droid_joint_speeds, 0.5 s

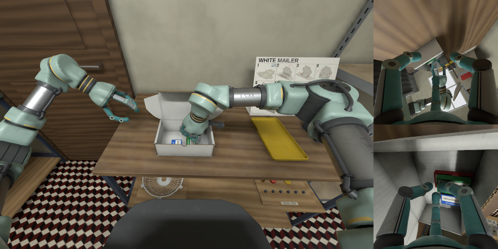R joints 97 21 -96 108 -130 90 97, 516 -12 49, 31 14 -94, -80 57 -18, 14, tips 0 -15 147, 12 7 145, -13 8 146. L joints 70 47 -41 84 -113 112 0, 558 231 144, 12 -67 -73, 99 5 11, 66, tips 0 41 147, 36 -21 146, -35 -20 146. Torso joints 251. Base. Head 1 42. Camera 108 3 474, 75 1 -67, 1 -100 0

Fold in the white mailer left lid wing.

[0.00, 0.00, 0.00, 0.00, 0.00, 0.00, 0.00, 0.74, 0.000, 0.000, 0.000, 0.000, 0.000, 0.000, 0.000, 0.000, 0.000, -0.06, -0.13, 0.04, 0.30, -0.08, -0.12, 0.44, 0.53, 0.000, 0.000, 0.000, 0.000, 0.000, 0.000, 0.000, 0.000, 0.000, 0.000, 0.000, 0.000, 0.000, 0.00, 0.00]
